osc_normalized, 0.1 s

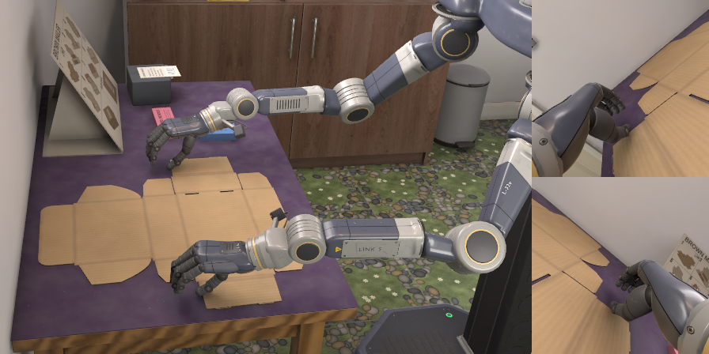R 768 -222 26, 49 8 -87, 85 15 50, 30, tips 15 24 124, 21 70 125, 4 69 125, -12 70 121, -28 72 109. L 759 237 26, 49 -9 -87, -85 16 -50, 30, tips 15 -25 124, 21 -70 125, 4 -69 125, -12 -70 122, -28 -72 109. Base. Camera 898 1257 876, -22 -83 -51, -97 21 7

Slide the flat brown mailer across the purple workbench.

[0.004, -0.002, -0.003, 0.000, 0.000, 0.000, 0.30, 0.000, 0.000, 0.000, 0.000, 0.000, 0.000, 0.000, 0.000, 0.000, 0.000, 0.000, 0.000, 0.000, 0.000, 0.000, 0.004, 0.000, -0.002, 0.000, 0.000, 0.000, 0.35, 0.000, 0.000, 0.000, 0.000, 0.000, 0.000, 0.000, 0.000, 0.000, 0.000, 0.000, 0.000, 0.000, 0.000, 0.000, -0.079, 0.013, -0.002]
